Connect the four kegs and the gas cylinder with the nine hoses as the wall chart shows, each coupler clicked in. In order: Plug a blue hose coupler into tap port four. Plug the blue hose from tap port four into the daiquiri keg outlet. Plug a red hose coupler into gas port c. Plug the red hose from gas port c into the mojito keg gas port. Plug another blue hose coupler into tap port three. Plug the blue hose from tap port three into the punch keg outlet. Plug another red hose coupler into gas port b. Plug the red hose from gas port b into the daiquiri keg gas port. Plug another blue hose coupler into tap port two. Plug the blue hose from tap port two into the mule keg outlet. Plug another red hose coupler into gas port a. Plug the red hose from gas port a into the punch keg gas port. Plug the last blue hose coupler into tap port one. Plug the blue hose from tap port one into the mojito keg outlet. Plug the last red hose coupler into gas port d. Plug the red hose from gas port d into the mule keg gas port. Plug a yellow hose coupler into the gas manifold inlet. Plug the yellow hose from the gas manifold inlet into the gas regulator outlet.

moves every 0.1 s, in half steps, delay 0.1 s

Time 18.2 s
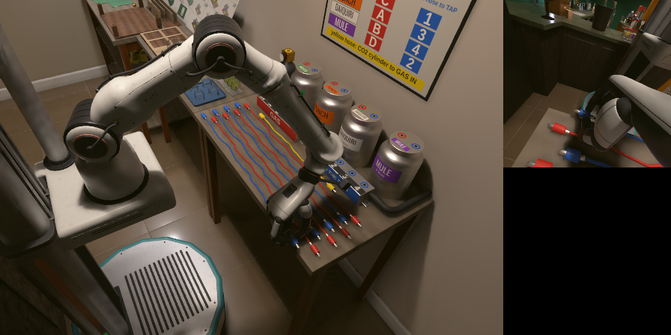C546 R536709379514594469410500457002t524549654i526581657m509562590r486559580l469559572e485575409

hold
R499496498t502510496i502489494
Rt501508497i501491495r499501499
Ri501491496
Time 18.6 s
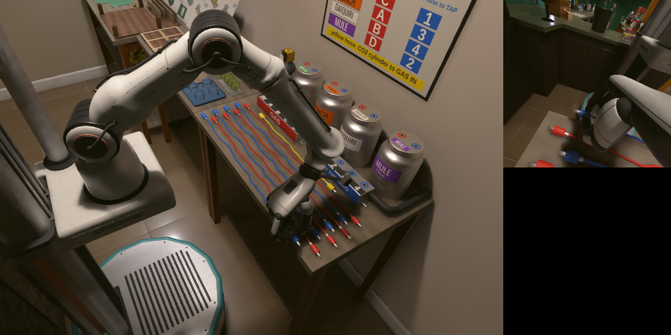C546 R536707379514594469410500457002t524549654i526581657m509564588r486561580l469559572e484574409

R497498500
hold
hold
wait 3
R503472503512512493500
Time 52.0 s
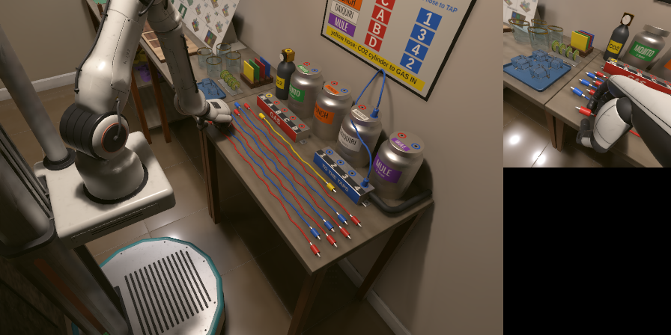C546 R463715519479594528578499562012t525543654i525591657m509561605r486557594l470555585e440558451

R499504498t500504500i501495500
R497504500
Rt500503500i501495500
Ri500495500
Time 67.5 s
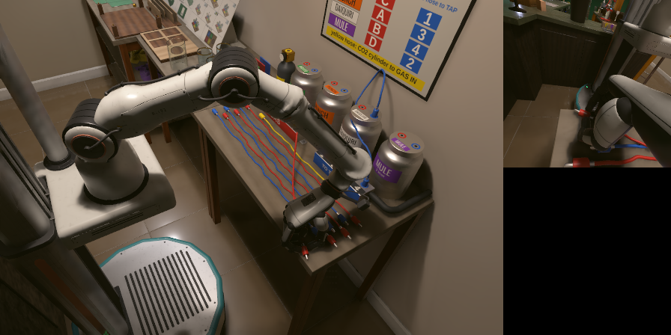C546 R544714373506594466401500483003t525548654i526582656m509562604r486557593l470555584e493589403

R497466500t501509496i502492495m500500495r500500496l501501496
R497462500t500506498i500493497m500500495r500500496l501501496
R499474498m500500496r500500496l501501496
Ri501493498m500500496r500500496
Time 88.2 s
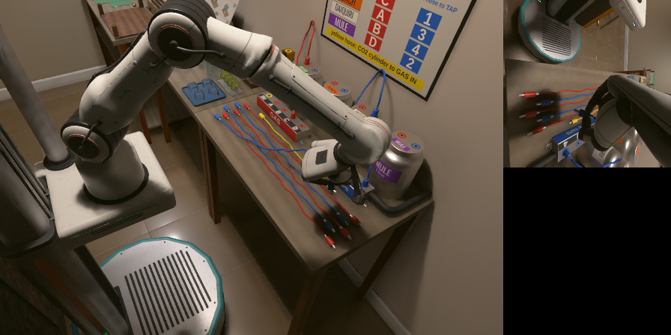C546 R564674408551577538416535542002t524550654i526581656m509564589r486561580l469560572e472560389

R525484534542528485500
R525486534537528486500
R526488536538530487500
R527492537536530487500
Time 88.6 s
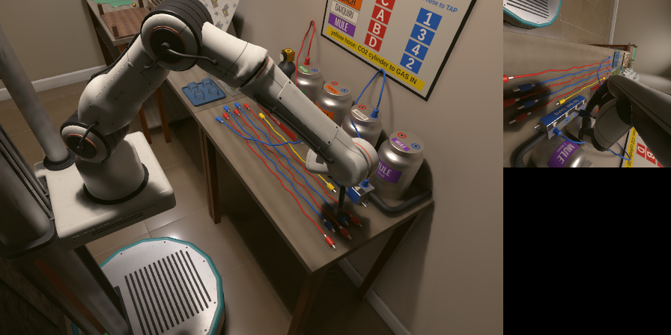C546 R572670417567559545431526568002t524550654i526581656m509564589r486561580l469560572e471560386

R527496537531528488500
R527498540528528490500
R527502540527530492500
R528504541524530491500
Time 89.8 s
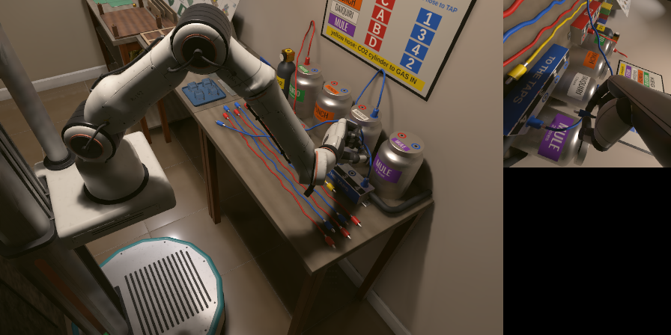C546 R594673441593531520480497598002t524550654i526581656m509564589r486561580l469560572e480567398

Rt503516493i503485492r500501499
Rt502511496i502489495m500500499l500500499
Rt502508497i502492496
R497498500
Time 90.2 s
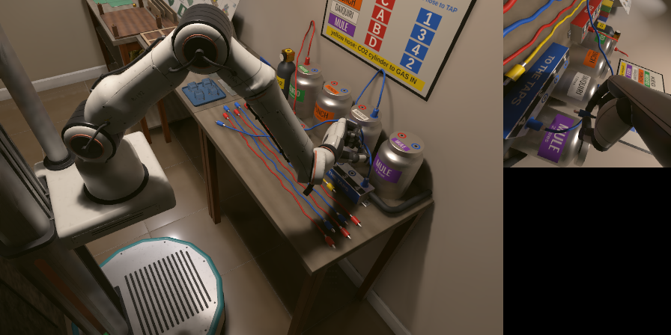C546 R594673441593531520480497598002t523549654i526581657m509564588r486561579l469560572e480567398

Rl501500500
Ri501491496m500500501
hold
R497518500501500502500
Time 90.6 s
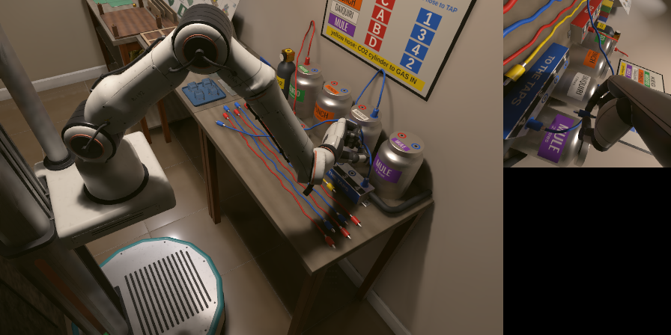C546 R594673441593531520480497598002t524549654i526581657m509564588r486561579l469560571e480567398

R498550501504502505500
R498572501507502505500l500500501
R498574501507502505500
R496560498505500503500t501507497i501492496
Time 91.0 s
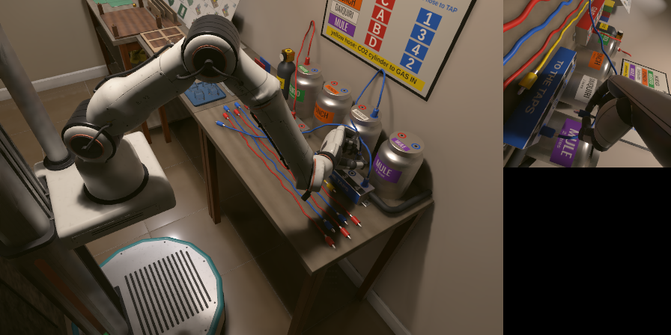C546 R594685442592534520482493598002t524549654i526581657m509564589r486562579l468560572e487576398

R494536499t502509497i502491496
R496518498t502510496i502490495l501500500
R498512501t502507498i502493497
R498508501
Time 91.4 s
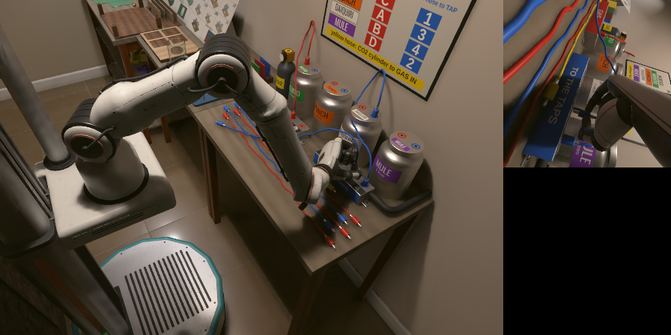C546 R594693442592534521481491598002t524549654i526581657m509564589r486562579l468560572e490581397

R497508500
R497506500
R497504500
Rt502509497i501491496
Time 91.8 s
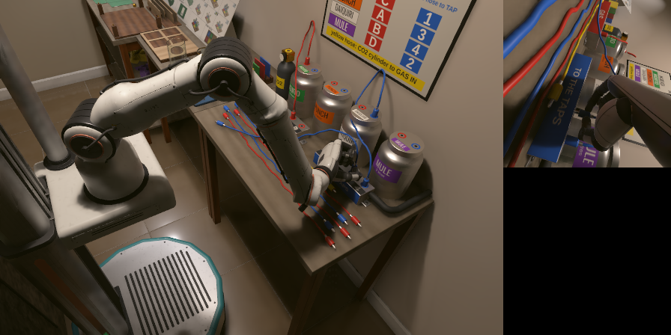C546 R594694442592534521481491598003t523549654i527581657m509564589r486562579l469560572e490582398

Rt503510496i501490495
R497502500t503512495i501488494
R497504500t503515493i502485492
R497506500t504517492i503483491
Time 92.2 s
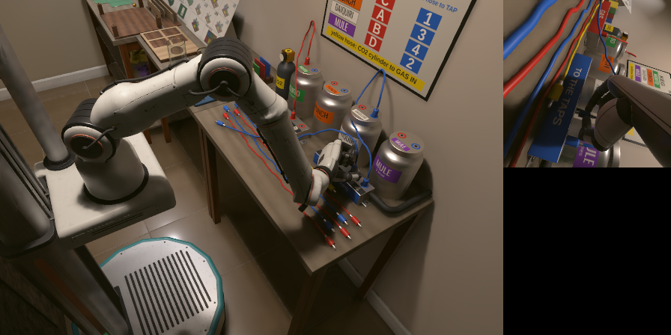C546 R594694442592534520481491598002t523549654i526581657m509564589r486562579l469560572e490582397

R497508497
R497512497
R497512497
R496514495
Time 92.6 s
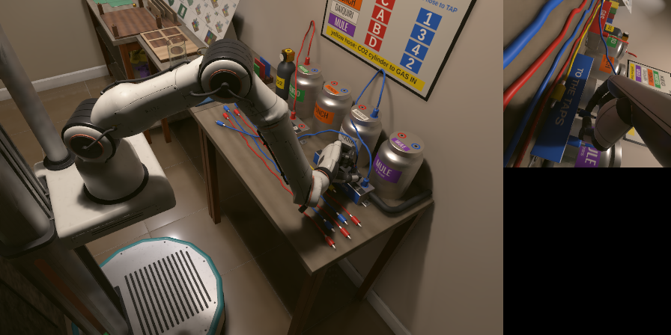C546 R594696442592534521481491598001t523550654i526581657m509564589r486562579l469560572e491584397

R496518495
R497520497
R499524496
R498522494
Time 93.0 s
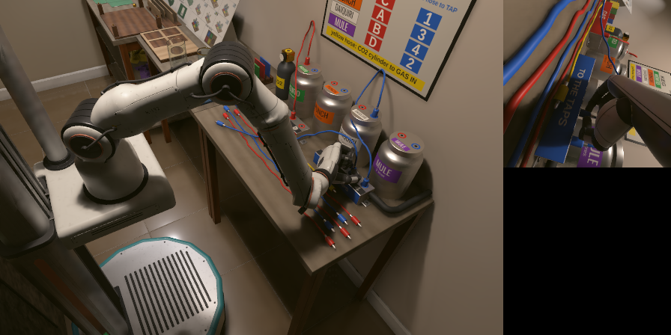C546 R594697441592534521481491598001t523550653i526581657m509564589r486562579l469560572e492585397

hold
hold
R496520495498500501500
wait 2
R496508498t504511496i503487494
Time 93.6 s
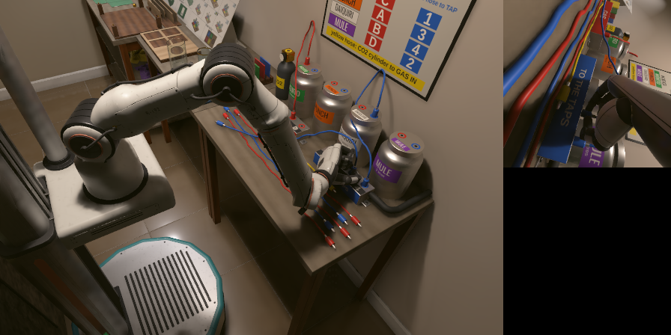C546 R594698441592534520482491598000t521551653i525582657m509564589r486562579l469560572e492585397

R497500500t501503499i501496498
R494498499t500499500i500501500
R487498497
R478496495t500498499i500501499
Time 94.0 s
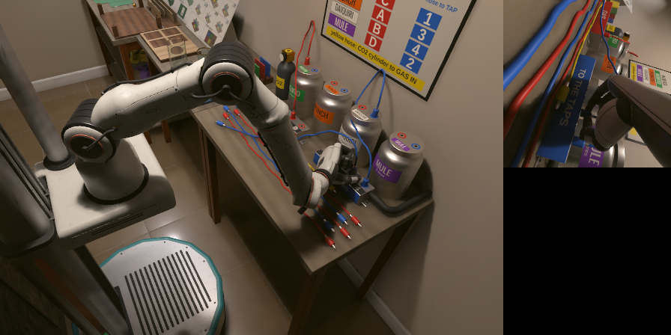C546 R594697441592535520482491598003t521550653i525584658m509564589r486562579l469560572e491584397

R466492489t500498499i500501499
R458484470500504503500t501493500i499507499m500499503r500499502l500499502
R448482452499508506500t502494501i499507500m500499508r500498506l501498505
R430478438493506508500t502496502m500499508r500495507l502496506
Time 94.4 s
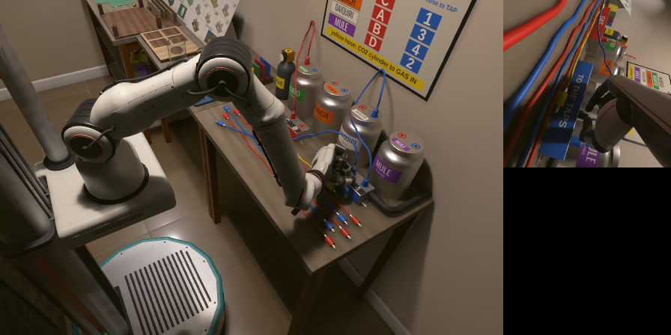C546 R586696436591536518484491598009t522545653i525588657m509563591r486561580l468559573e487578394

R411474433485498507500m500500509r500497508l501498507
R402472451467478501500t501499501m500500508r500500505
R403478478453458492500m500499507r500500506l500500504
R412482502447448489500m500500503r500500503
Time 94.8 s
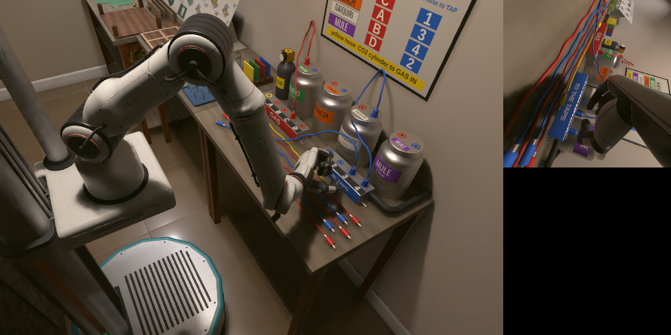C546 R567691425589540520475508597013t524542654i525591657m509562602r486558589l469556581e475563389

R421486520447442486500m500500502r500500503l500500502
R435490531451442483500r500500502l501500502
R445494537452440482500
R453494540455438479500
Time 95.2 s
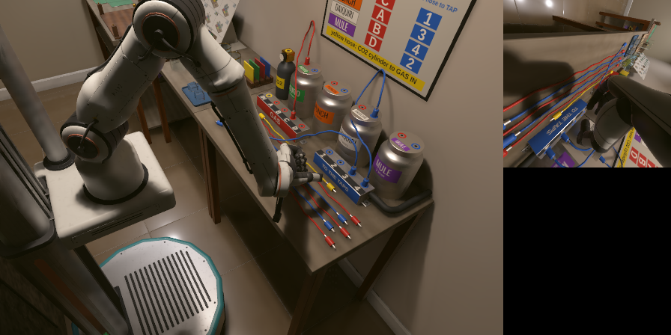C546 R550688431581541541443546568014t524542655i525591657m509562605r486558593l470556584e465553393

R459494541457438478500l500500501
R463496540458438477500
R466496540460438476500
R466496540460436473500
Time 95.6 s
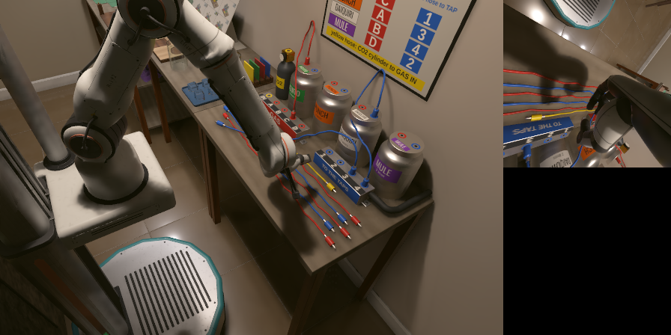C546 R540688441565544562433572519014t524542655i525591657m509562605r486557594l470556585e459549400

R467496539462438472500
R469496538463438473500
R472494538465436472500
R472494538466434471500
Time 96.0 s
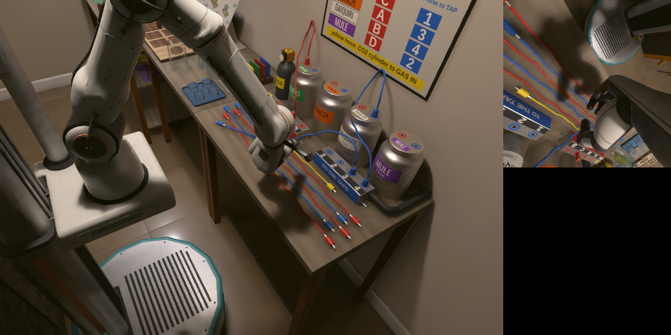C546 R532688450541552575453582469014t524542655i525591657m509562605r486557594l470556585e452546407

R472496538469436471500
R472496538471434470500
R472494538473432470500
R470494537475434472500
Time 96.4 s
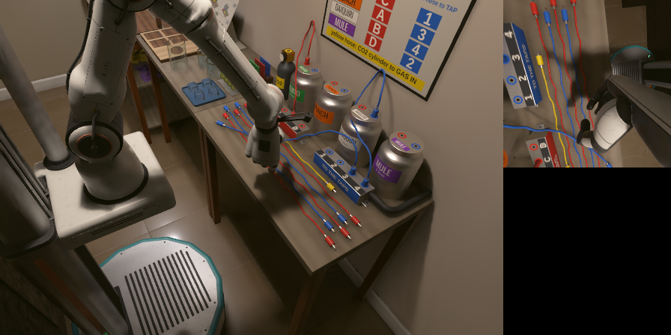C546 R525688458516563576497577436014t524542655i525591657m509562605r486557594l470556585e446543411

R472494538476434470500
R470496539478434469500
R469496541481434469500
R467494545483432470500
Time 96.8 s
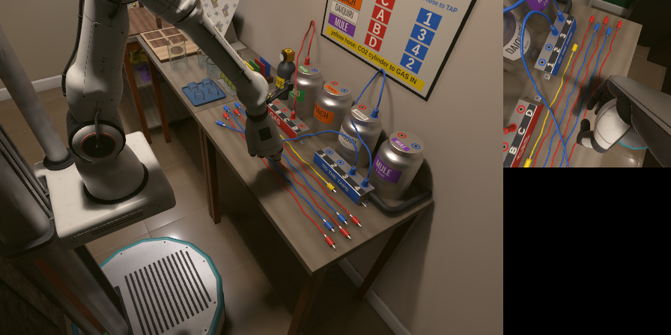C546 R518687466494575566547560435014t524542655i525591657m509562605r486557594l470556585e441542415

R460494553486432470500
R449492567495430468500
R437492579502432468500
R429494588506432469500
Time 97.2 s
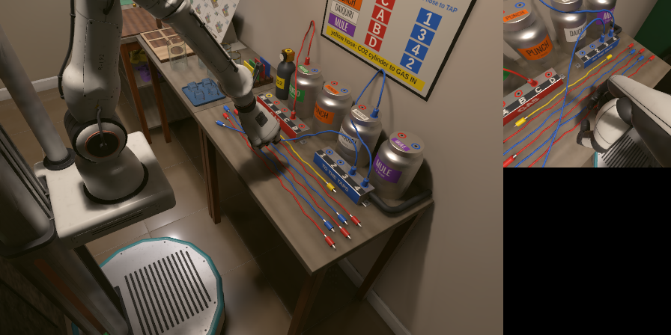C546 R508687478482583552586539467014t524542655i525591657m509562605r486557594l470556585e436541417

R426498593509434470500
R426506593510434471500
R429514588507432474500
R441522576503432475500
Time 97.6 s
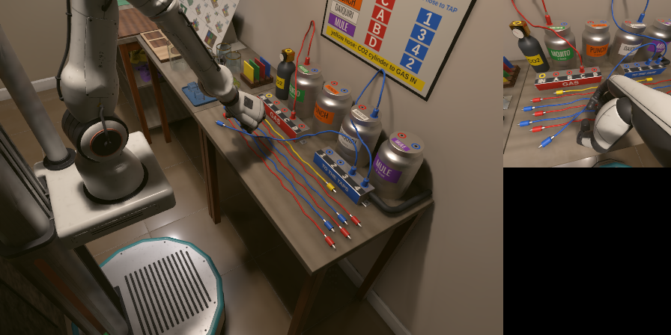C546 R492687498476587544597518517014t524542655i525591657m509562605r486557594l470556585e435542422

R452530564501432476500
R460548553501430479500
R467564545499430483500
R480572526498442488500
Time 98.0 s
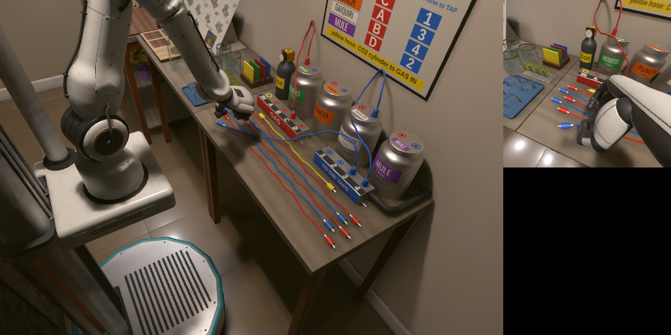C546 R482696511473592528577503564014t524542655i525591657m509562605r486557594l470556585e444549434

R493564511501458492500
R500540500502476496500
hold
hold
